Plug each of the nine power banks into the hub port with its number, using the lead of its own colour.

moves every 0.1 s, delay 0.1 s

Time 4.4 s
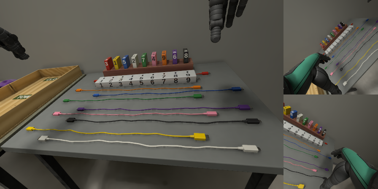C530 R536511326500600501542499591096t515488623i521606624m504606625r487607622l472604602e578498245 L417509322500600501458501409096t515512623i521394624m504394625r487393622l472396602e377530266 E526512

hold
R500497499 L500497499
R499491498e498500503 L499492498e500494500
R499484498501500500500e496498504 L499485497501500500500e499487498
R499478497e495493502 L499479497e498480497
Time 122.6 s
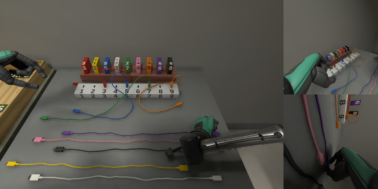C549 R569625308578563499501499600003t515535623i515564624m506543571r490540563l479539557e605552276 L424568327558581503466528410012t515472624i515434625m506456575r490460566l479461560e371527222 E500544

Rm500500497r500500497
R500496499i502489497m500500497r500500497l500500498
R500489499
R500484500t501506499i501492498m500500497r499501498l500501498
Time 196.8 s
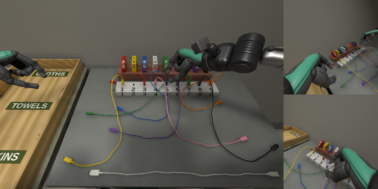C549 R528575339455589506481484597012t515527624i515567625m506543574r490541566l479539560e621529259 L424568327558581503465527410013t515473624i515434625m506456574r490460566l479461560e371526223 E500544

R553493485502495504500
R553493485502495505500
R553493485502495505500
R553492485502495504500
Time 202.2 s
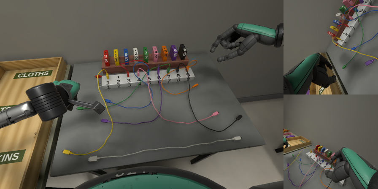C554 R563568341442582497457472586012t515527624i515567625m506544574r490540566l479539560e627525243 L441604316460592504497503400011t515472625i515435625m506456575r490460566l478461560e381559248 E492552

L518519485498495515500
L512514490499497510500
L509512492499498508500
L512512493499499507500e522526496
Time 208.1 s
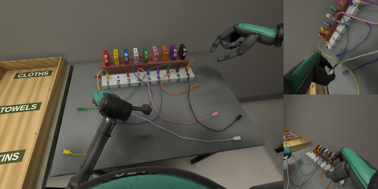C554 R563568341442582497457472586012t515527624i515567625m506544574r490540566l479539560e627525243 L468614321466594496512500401004t514465624i516438625m507455563r490457556l478458551e445602232 E492552

L504488554503500480500e479491551
L504489554503500480500e477487548
L505491554503499480500e476484544
L505497553504499480500e476482539
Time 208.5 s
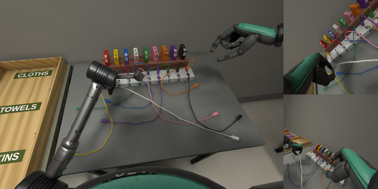C554 R563568341442582497457472586012t515527624i515567625m506544574r490540566l479539560e627525243 L471610341490599499511500401004t514465624i516438625m507455563r490457556l478458551e439599248 E492552

L504507552504499481500e475481532
L503517550503499482500e476481527
L501523547503499483500e480481524
L500526542502500486500e487483521
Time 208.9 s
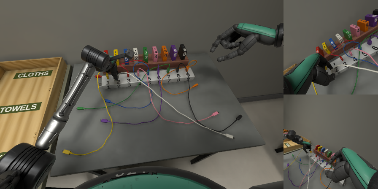C554 R563568341442582497457472586012t515527624i515567625m506544574r490540566l479539560e627525243 L475613362515599501512500401004t514465624i516438625m507455563r490457556l478458551e431591263 E492552

L498520533502500491500e492485517
L496513522501499495500e497490512
L496507511e499495506
L498504504t502484495i502517494
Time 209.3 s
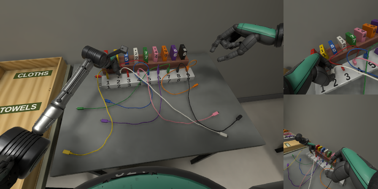C554 R563568341442582497457472586012t515527624i515567625m506544574r490540566l479539560e627525243 L476620374527596503512499401004t514465624i516438625m507455563r490457556l478458551e428585271 E492552

Lt502490497i502511496m500500499l500500499
L499500500t501492498i501509497
L499500500
hold
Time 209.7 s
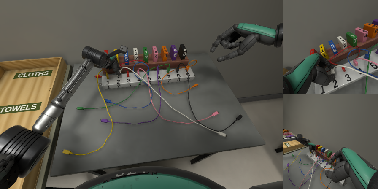C554 R563568341442582497457472586012t515527624i515567625m506544574r490540566l479539560e627525243 L476621375527596503512500401005t514467624i515438625m507455562r490457556l478458550e428585271 E492552

hold
L500502501501499500500
L501504502502497499500
L502505502503497499500
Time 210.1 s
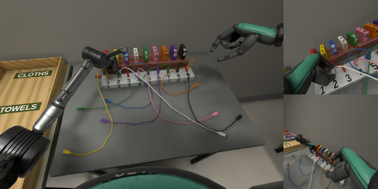C554 R563568341442582497457472586012t515527624i515567625m506544574r490540566l479539560e627525243 L476621375527596504513501401005t514467624i515438625m507455562r490457556l478458550e428585271 E492552

L501505502502497500500e498500499
L501504501e497498501
L500504500501499500500
L499504499
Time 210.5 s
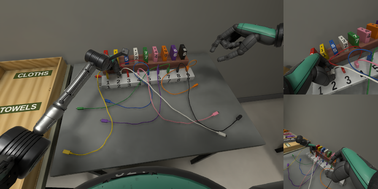C554 R563568341442582497457472586012t515527624i515567625m506544574r490540566l479539560e627525243 L476623376527596507516503401005t514467624i515438625m507455562r490457556l478458550e428585271 E492552

L497503499
L495501500499500500500t502489497
L494501500t502487496i502511497
L493501500498499500500t502485495i502512496
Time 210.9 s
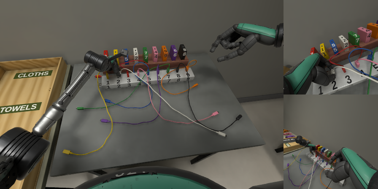C554 R563568341442582497457472586012t515527624i515567625m506544574r490540566l479539560e627525243 L475623376528596508517503401005t515467624i516439625m507455562r490457556l478458550e427585271 E492552

L493501499t501483494i502514495
L493501499t501482494i502516495
L494502499499500501500t502480493i503518494
L496503499
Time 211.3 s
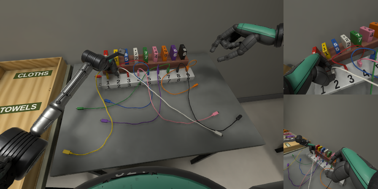C554 R563568341442582497457472586012t515527624i515567625m506544574r490540566l479539560e627525243 L473623376528596507517502402004t515466624i515439625m507455562r490457556l478458550e426585271 E492552

Li503518493
L498504499499500500500
hold
hold
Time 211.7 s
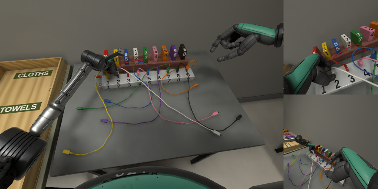C554 R563568341442582497457472586012t515527624i515567625m506544574r490540566l479539560e627525243 L473623376528596506517502401004t515466624i516439625m507455562r490457556l478458550e426585271 E492552

L499504499
hold
hold
L499501500
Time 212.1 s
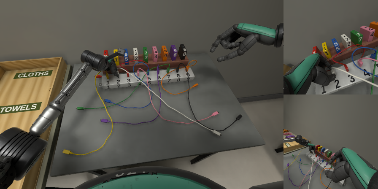C554 R563568341442582497457472586012t515527624i515567625m506544574r490540566l479539560e627525243 L473623376528596506517502402004t515466624i516439625m507455562r490457556l478458550e426585271 E492552

L498498499
hold
L499499498t502482494i503516495
L500501498t502489496i502510497
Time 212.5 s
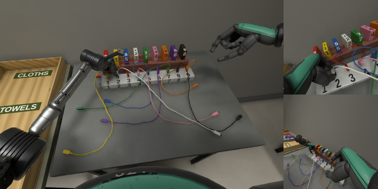C554 R563568341442582497457472586012t515527624i515567625m506544574r490540566l479539560e627525243 L472623375527596506517501402004t515466624i516439625m507455562r490457556l478458550e426585270 E492552

L500503499t501491498i501508498
L500505500
L500506500t501490497i501510497
Lt501487496i502512496
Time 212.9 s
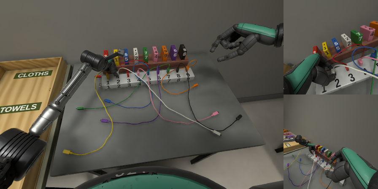C554 R563568341442582497457472586012t515527624i515567625m506544574r490540566l479539560e627525243 L472624375528596506517501402005t515466624i516438625m507455562r490457556l478458550e425585270 E492552

L499506499t501485495i502514495
Lt501483495i502516495
Lt502481494i503518494
Lt502480493i504519493
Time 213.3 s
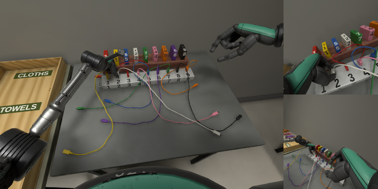C554 R563568341442582497457472586012t515527624i515567625m506544574r490540566l479539560e627525243 L472624375528596506517502401004t515466624i515438625m507455562r490457556l478458550e426585270 E492552

L499502500i503520493
L500498500500500500500
L502496501501502500500
L505495502500503500500
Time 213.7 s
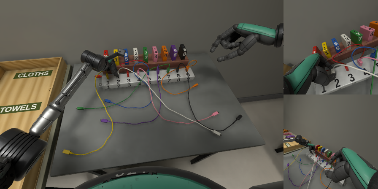C554 R563568341442582497457472586012t515527624i515567625m506544574r490540566l479539560e627525243 L473623375527596506516502401004t515466624i515438625m507455562r490457556l478458550e426585270 E492552

L508494502500504500500t501485495i502515495
L509496502500505500500t501490497i502510497
L506498501
Lt501490497
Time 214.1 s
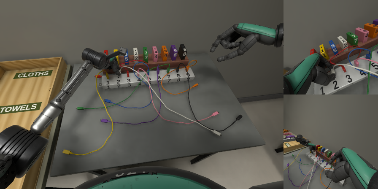C554 R563568341442582497457472586012t515527624i515567625m506544574r490540566l479539560e627525243 L476622376527596505511502401004t515466624i515438626m507455562r490457556l478458550e426584271 E492552

hold
L500500500
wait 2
L499502500500499500500
L498503499500497500500
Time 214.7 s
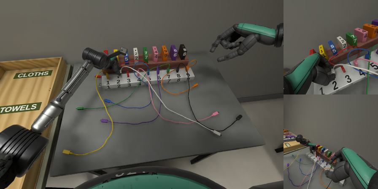C554 R563568341442582497457472586012t515527624i515567625m506544574r490540566l479539560e627525243 L476622376528596505511502401004t515466624i516438626m507455562r490457556l478458550e427584272 E492552

L498505499
L499505499
hold
L499502500
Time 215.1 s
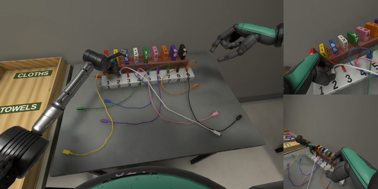C554 R563568341442582497457472586012t515527624i515567625m506544574r490540566l479539560e627525243 L475623376528596505513502401004t515466624i516438626m507455562r490457556l478458550e427585271 E492552

L497502499
L495501499
L494501499t501487496i501513496
L494501499499499500500t502485495i502515495
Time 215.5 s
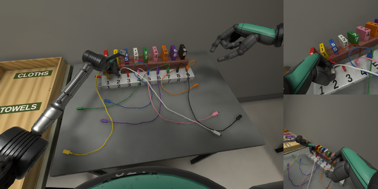C554 R563568341442582497457472586012t515527624i515567625m506544574r490540566l479539560e627525243 L474624375528596506513502401004t515466624i516438626m507455562r490457556l478458550e426585271 E492552

L494502499t502484495i502516495
L495502499t502482494i503518494
L497503499t501480493i503520493
hold
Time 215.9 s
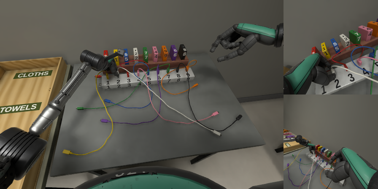C554 R563568341442582497457472586012t515527624i515567625m506544574r490540566l479539560e627525243 L473623375528596505514502401004t516466624i515438626m507455562r490457556l478458550e425585270 E492552

L499504500
hold
L499504499
hold
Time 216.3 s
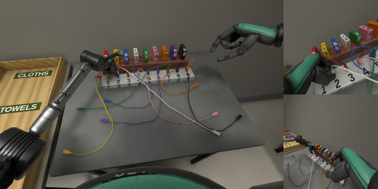C554 R563568341442582497457472586012t515527624i515567625m506544574r490540566l479539560e627525243 L473624376528596506514502401004t516466624i515438626m507455562r490457556l478458550e426585271 E492552

hold
hold
L498505499499504501500t502471487i505528487m500500501l501500501
L498507499499508501500t504465483i507534483
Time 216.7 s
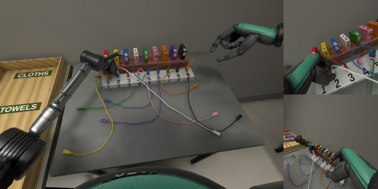C554 R563568341442582497457472586012t515527624i515567625m506544574r490540566l479539560e627525243 L473624375528596505514502401004t516465624i515438626m507455562r490457556l478458550e425585271 E492552

L497510499499507500500i507534482
L498512499499504500500i506535482
L498514499t503465483
L499515498499501501500
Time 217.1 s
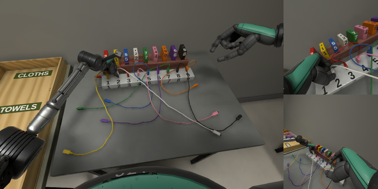C554 R563567341442582497457472586012t515527624i515567625m506544574r490540566l479539560e627525244 L472625376528596504505502400003t517465624i515439625m507455563r490457556l478458551e424584271 E492552

L499515498
hold
hold
hold
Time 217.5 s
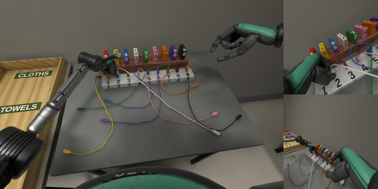C554 R563568341442582497457472586012t515527624i515567625m506544574r490540566l479539560e627525244 L472626376528596504505503400003t517465624i516439625m507455563r490457556l478458551e424584271 E492552

hold
hold
hold
hold
L499507499t502469485i506531485m500500501r500501501
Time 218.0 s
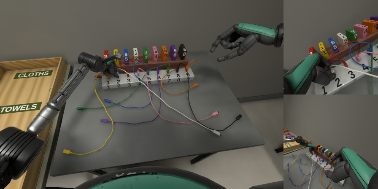C554 R563567341442582497457472586012t515527624i515567625m506544574r490540566l479539560e627525244 L472626376528596504505503400003t517465624i516439625m507455563r490457556l478458551e424584271 E492552

L500504499t500485494i503517494m500500502r500502503l500500503
L500502500t498502499i500501499m500501506r500501505l501502506
L500499500t498507500i499496500m499501510r500502508l501502507
L499493499t498507500i499495500l501502506
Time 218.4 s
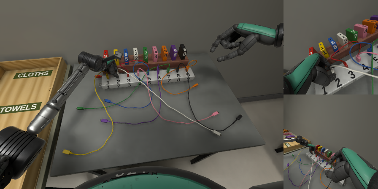C554 R563568341442582497457472586012t515527624i515567625m506544574r490540566l479539560e627525243 L472626375527596503505502400005t517467624i516438625m507456567r490458560l479460555e424584271 E492552

L497485499r500502503l500501505
L494472500t499502500i500499500m500500502r500500502
L490462500m500500501l500500501
L481461502t500499500i500501500l500500499e484487506
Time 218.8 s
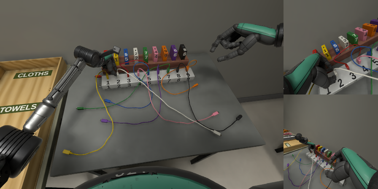C554 R563567341442582497457472586012t515527624i515567625m506544574r490540566l479539560e627525243 L470618375527596503505501400013t515473624i515433625m506457574r490460566l479461561e423583271 E492552

L474472505499500502500
L468496508499499503500
L466521510499499504500
L466534511499499504500
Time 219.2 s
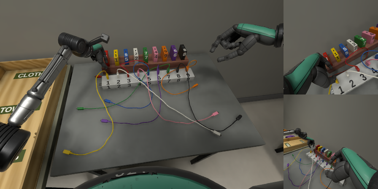C554 R563568341442582497457472586012t515527624i515567625m506544574r490540566l479539560e627525243 L459611378524597502506501400012t515472624i515434625m506457574r490460566l478461560e418579273 E492552

L468536512499499504500
L471537510499499504500
L476536508500499503500
L485529505500499502500
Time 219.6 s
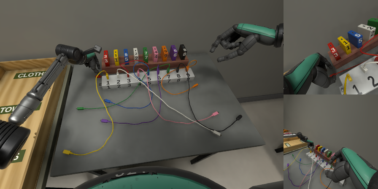C554 R563568341442582497457472586012t515527624i515567625m506544574r490540566l479539560e627525243 L446626383519598501507499400012t515472624i515434625m506457574r490460566l478461560e418578274 E492552

L493519502
L498509501
L499504500
hold
